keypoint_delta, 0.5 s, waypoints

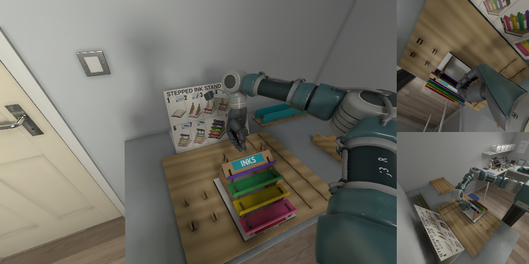R 150 372 366, 31 46 -83, -17 89 42, 0, tips 15 42 123, 24 50 125, 6 50 125, -10 41 60, -22 40 54. Base. Head -21 40. Camera 561, 0 64 77, 100 0 0

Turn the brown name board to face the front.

R507503485502502499495531520t499489501i500513500m500514501r500500504l500500504 B500500500 E500500
